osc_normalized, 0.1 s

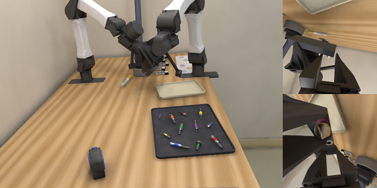R 208 83 110, -24 68 -69, -17 -73 -66, 29. L 284 53 124, -41 -74 -53, 89 -45 -7, 38. Camera 1298 145 466, -91 -11 -41, -8 99 -9

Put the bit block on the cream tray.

[0.000, 0.000, 0.000, 0.000, 0.000, 0.000, 0.34, 0.006, 0.013, 0.019, 0.009, -0.005, -0.002, 0.01]
